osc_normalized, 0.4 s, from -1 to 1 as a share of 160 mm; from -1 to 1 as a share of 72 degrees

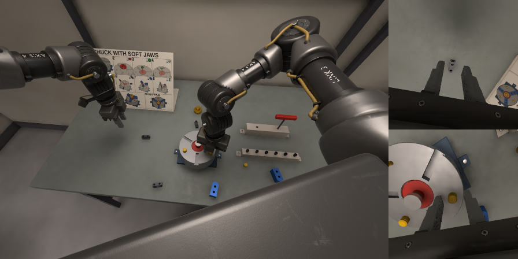R 380 -174 921, 0 -1 -100, -62 -78 0, 36. L 602 150 972, 0 0 -100, 96 -29 0, 31. Base. Head -17 56. Camera 118 -21 1510, 54 -17 -82, -30 -95 0

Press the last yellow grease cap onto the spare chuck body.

[-0.140, -0.322, 0.088, 0.000, 0.000, 0.000, 0.35, 0.000, 0.000, 0.000, 0.000, 0.000, 0.000, 0.45, 0.000, 0.000, 0.000, 0.000, 0.000]
